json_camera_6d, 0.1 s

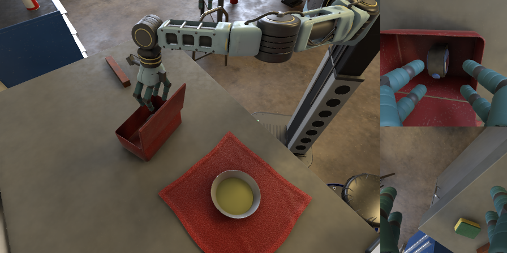R 70 -514 900, 4 57 82, -20 81 -55, 112, tips 19 -66 131, 19 66 131, -19 66 131, -19 -66 131. L -118 -86 730, -6 68 73, 56 -58 59, 46, tips 19 31 131, 19 -32 131, -19 -31 131, -19 31 131. Camera 676, -4 -57 -82
{"right": {"position": [0.070, -0.514, 0.900], "rotation": [0.980, 0.138, -0.147, -0.197, 0.810, -0.552], "gripper": 0.112, "thumb": [0.019, -0.066, 0.131], "index": [0.019, 0.066, 0.131], "middle": [-0.019, 0.066, 0.131], "ring": [-0.019, -0.066, 0.131]}, "left": {"position": [-0.118, -0.086, 0.730], "rotation": [-0.827, -0.443, 0.345, 0.558, -0.579, 0.594], "gripper": 0.046, "thumb": [0.019, 0.031, 0.131], "index": [0.019, -0.032, 0.131], "middle": [-0.019, -0.031, 0.131], "ring": [-0.019, 0.031, 0.131]}}

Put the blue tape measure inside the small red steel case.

{"right": {"position": [0.070, -0.514, 0.901], "rotation": [0.980, 0.138, -0.146, -0.196, 0.809, -0.554], "gripper": 0.112, "thumb": [0.019, -0.066, 0.131], "index": [0.019, 0.066, 0.131], "middle": [-0.019, 0.066, 0.131], "ring": [-0.019, -0.066, 0.131]}, "left": {"position": [-0.121, -0.154, 0.722], "rotation": [-0.827, -0.441, 0.348, 0.559, -0.581, 0.592], "gripper": 0.046, "thumb": [0.019, 0.032, 0.131], "index": [0.019, -0.032, 0.131], "middle": [-0.019, -0.031, 0.131], "ring": [-0.019, 0.031, 0.131]}}
